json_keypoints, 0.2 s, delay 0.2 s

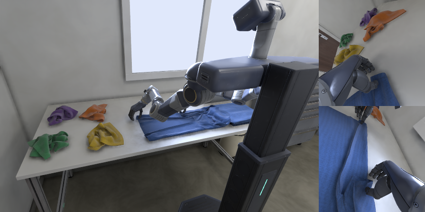R 608 -7 817, -3 -5 -100, 58 81 -5, 35, tips 15 21 124, 21 72 126, 4 72 125, -12 73 122, -28 75 110. L 615 355 818, 0 2 -100, -8 -100 -2, 32, tips 15 -23 124, 21 -70 125, 4 -71 125, -12 -71 121, -27 -73 109. Base. Camera -480 598 1491, 83 -32 -46, -34 -94 4
{"right": {"points": [611.7, -1.4, 936.5, 592.2, -29.4, 818.2, 624.2, 15.7, 815.2], "thumb": [14.9, 21.3, 124.2], "index": [21.1, 71.7, 125.6], "middle": [3.9, 71.7, 125.5], "ring": [-12.3, 72.7, 121.8], "little": [-27.6, 74.9, 109.5]}, "left": {"points": [615.0, 351.9, 937.8, 613.1, 328.9, 817.2, 617.2, 380.9, 818.5], "thumb": [14.5, -23.3, 124.0], "index": [21.4, -70.4, 125.2], "middle": [3.9, -70.7, 125.0], "ring": [-12.5, -70.7, 121.4], "little": [-27.4, -72.8, 109.1]}, "base": [0.0, 0.0, 0.000]}

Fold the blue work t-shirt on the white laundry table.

{"right": {"points": [609.1, -5.2, 933.0, 593.9, -26.8, 814.2, 617.3, 6.0, 812.1], "thumb": [14.9, 27.5, 124.3], "index": [21.1, 61.3, 125.6], "middle": [4.0, 62.0, 125.6], "ring": [-12.3, 62.1, 121.9], "little": [-27.7, 66.8, 109.5]}, "left": {"points": [614.4, 347.1, 934.9, 612.7, 330.4, 814.4, 615.8, 370.5, 815.5], "thumb": [15.3, -28.5, 124.0], "index": [21.4, -63.4, 125.2], "middle": [3.9, -61.9, 125.1], "ring": [-12.5, -61.9, 121.5], "little": [-27.5, -64.0, 109.1]}, "base": [0.1, 0.0, 0.000]}
